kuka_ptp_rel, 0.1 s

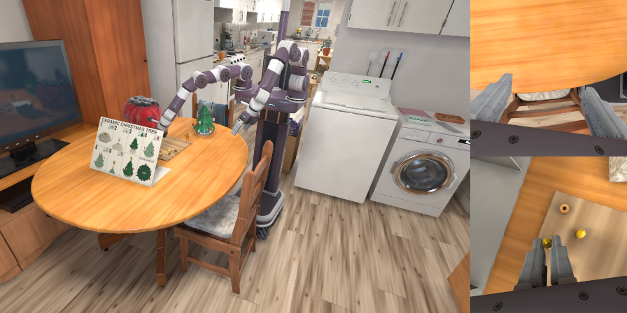R joints 27 91 -5 55 -55 17 -103, 586 -522 80, 30 -43 -85, -81 -58 0, 12. L joints -8 26 38 78 41 42 57, 486 32 285, 2 -44 -90, -99 14 -9, 94. Torso joints 829. Base. Camera 1571 571 822, -77 -40 -50, -49 87 6

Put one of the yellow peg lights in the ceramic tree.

R: PTP_REL {A1 -0.29, A2 -1.56, A3 1.55, A4 0.59, A5 -3.66, A6 1.50, A7 6.35}
R: GRIP(0.0)
